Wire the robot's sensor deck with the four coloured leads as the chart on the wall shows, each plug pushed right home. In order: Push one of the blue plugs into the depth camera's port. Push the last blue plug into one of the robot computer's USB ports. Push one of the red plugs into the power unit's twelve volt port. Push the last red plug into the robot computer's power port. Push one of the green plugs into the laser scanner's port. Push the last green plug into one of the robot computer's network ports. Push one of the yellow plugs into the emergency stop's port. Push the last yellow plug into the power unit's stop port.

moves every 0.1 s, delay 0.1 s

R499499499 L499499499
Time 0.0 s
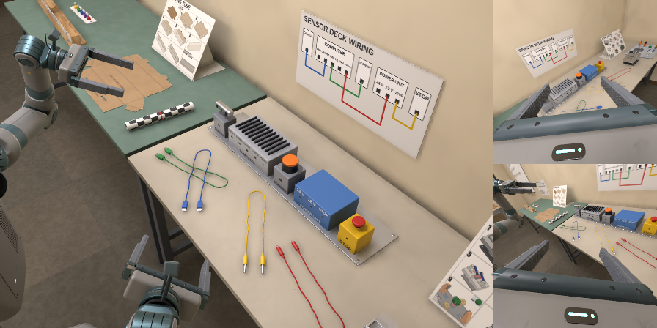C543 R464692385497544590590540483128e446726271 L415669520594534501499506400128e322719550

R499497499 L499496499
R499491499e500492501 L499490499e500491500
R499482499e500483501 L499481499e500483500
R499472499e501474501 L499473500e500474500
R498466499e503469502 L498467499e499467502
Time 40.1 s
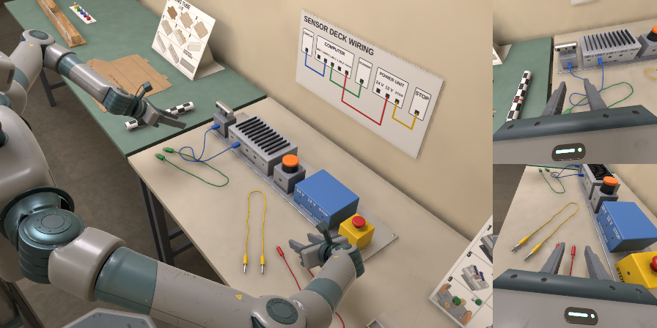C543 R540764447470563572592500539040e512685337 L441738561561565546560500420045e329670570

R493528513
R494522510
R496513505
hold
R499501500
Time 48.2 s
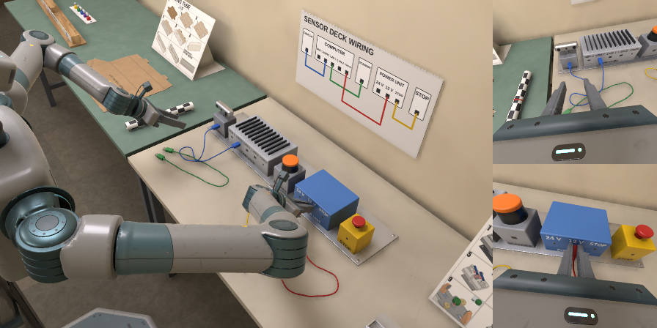C543 R551763481563562546559499420012e518678376 L441738561561565546560500420045e329670570

hold
hold
R499498498500500500525
hold
hold
hold
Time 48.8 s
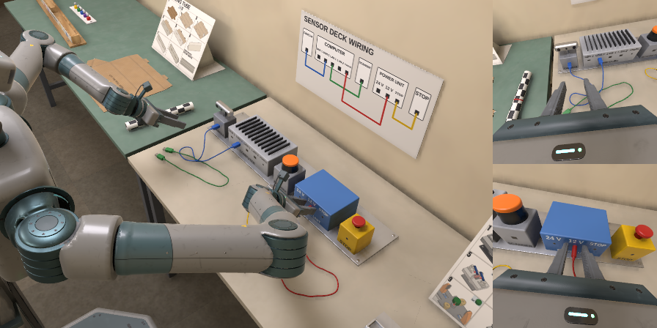C543 R551763480563563546559499420037e518678376 L441738561561565546560500420045e329670570

R497496497
R491486492
R483472486501500500505
R477457482
R473447480501500500504
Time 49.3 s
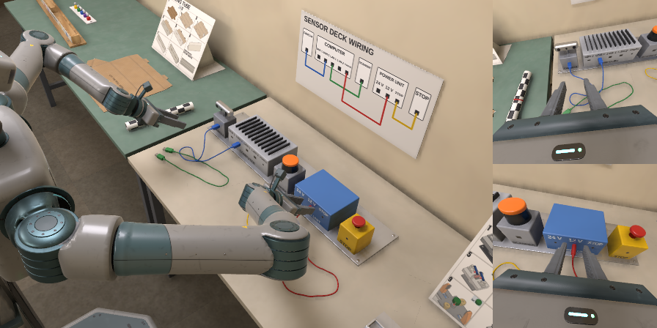C543 R548758478563562546559499420042e518676374 L441738561561565546560500420045e329670570

R473442479
R475445481
R480454484
R485466489
R491480494
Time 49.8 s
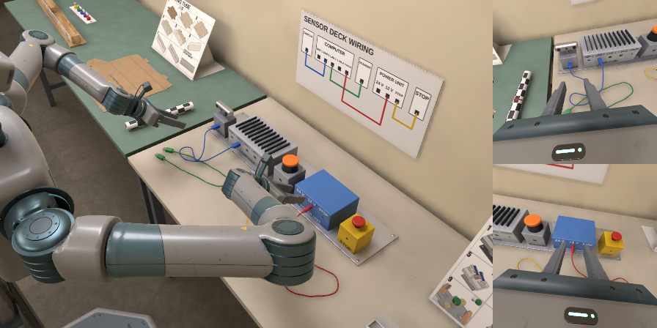C543 R538737470563562547559500420046e519664364 L440738561561565546560500420045e329670570

R496490497
hold
hold
hold
B501502500
B502510500
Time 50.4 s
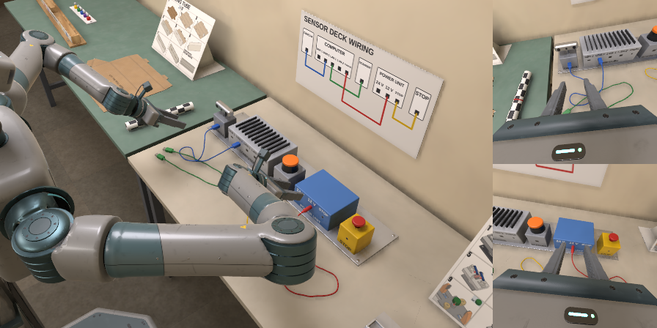C543 R536733469563562546559500420046e519661363 L441738561561565546560500420045e329670570

B504524500
B507538500
R496498504499500499500 B509549501
B510556501
B511560501
